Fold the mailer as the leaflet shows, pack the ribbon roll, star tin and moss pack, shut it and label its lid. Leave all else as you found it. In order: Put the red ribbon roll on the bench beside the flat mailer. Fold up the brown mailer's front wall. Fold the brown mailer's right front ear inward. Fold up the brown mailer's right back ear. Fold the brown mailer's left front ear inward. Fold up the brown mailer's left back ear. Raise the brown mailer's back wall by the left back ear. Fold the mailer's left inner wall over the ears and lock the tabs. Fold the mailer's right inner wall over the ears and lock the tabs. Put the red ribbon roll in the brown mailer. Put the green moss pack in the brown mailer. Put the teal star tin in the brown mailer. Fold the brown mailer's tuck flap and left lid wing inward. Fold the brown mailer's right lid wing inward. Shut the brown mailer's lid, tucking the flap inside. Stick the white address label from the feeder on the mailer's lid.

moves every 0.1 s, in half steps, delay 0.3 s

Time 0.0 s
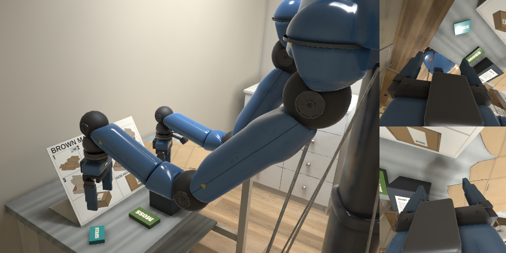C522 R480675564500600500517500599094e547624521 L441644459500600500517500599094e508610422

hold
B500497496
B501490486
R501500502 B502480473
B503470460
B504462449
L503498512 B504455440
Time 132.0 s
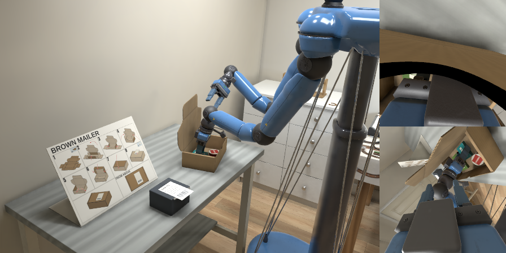C522 R533636663454558433564574520043e616641662 L519694636480598506531500595049e583636572

hold
L500494500
L502472499
L506446498
L524426494
L542414484
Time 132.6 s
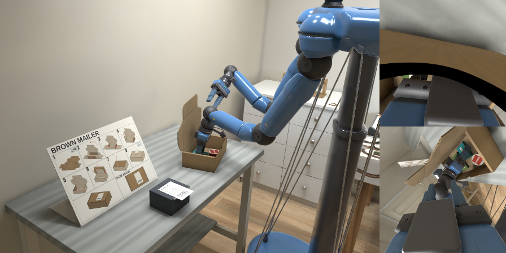C522 R533636663454558433564574520040e616641662 L519694636480598506531500595057e583636572

R502498499 L541412468506494498500
L529420450511486495500
L504444426519474492500
R497498502498502497500 L481466409527466490500
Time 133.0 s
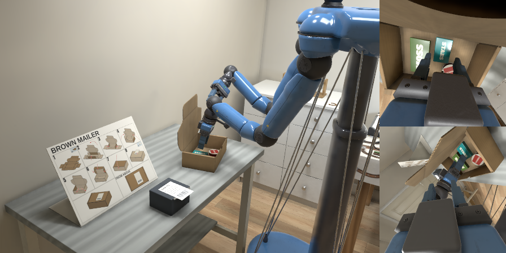C522 R533636663454558433564574520040e616641662 L524679635480598507531500595057e586637571

R482488512479512478500 L470476403530464488500
R468476524460522457500 L468476404530464488500
R460472531452526448500 L468476404528462489500
R460470531448528446500 L465476406530462488500
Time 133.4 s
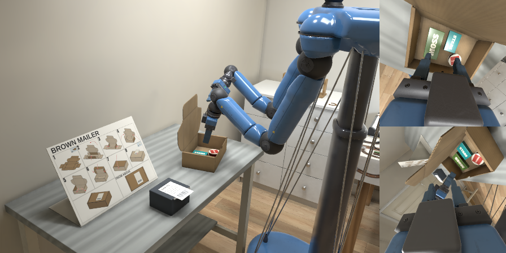C522 R533635663454558432565574519040e616641662 L526666620483597518513484598057e590641560

R460468531447526444500 L458476410531456482500
R461470525450520445500 L449476419530450473500
R462480508457512449500 L435480444529446460500
R465492490467506457500 L423486469528442448500
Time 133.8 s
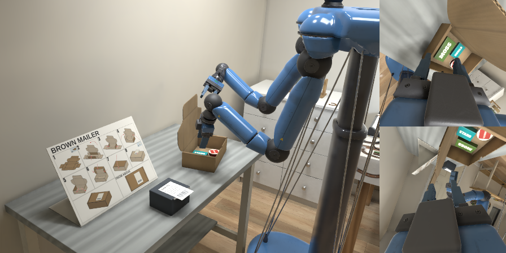C522 R525630669460548422587546484040e606635671 L519660598484592536484462591057e593644549

R474504471483498473500 L417490490526442440500
R484514458495494489500 L417492504523444440500
R488516453501496497500 L414498522519454449500
R489516454 L415506539514468460500
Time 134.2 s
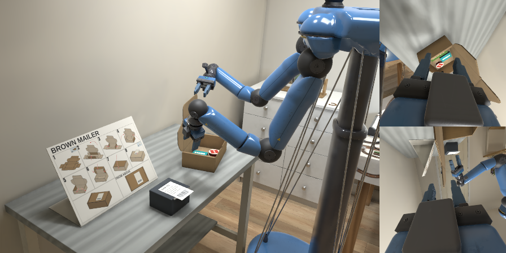C522 R517625671468534412594501466040e597628677 L505656586492585551438456564057e581641545

R489514462 L428512547509484473500
R490512471 L447514547503496486500
R495506484 L472510530
hold
